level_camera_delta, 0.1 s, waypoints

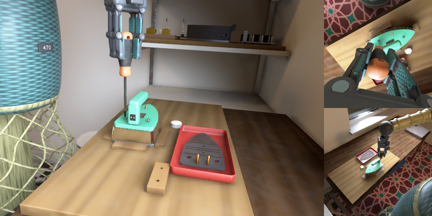R -82 39 536, 0 100 0, 79 0 61, 31. Camera 280, 2 31 95, 100 -5 0

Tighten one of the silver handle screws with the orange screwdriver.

R501501500501453500490
